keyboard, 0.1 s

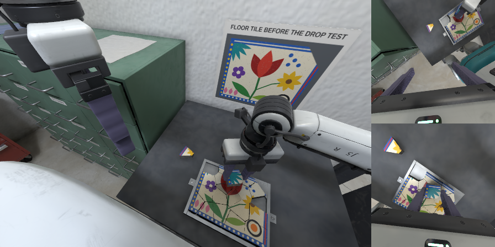R 159 430 181, 0 100 -1, 100 0 2, 50. L -144 192 183, 0 100 0, 63 0 -77, 128. Base. Camera 500, 0 72 69, 100 0 0

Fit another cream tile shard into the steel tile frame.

R> a18 f1 w12 e7 x10
